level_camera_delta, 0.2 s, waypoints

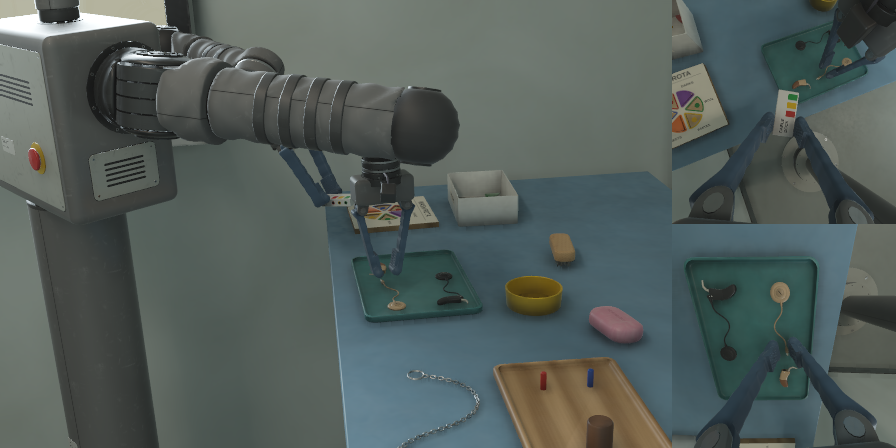R 51 598 1436, 1 100 -4, -97 0 -24, 14. L -47 514 1598, 45 86 -23, -47 0 -88, 31. Camera 640, -2 34 94, 100 6 0

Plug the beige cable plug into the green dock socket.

R499500500500501500500 L499500500500499500469
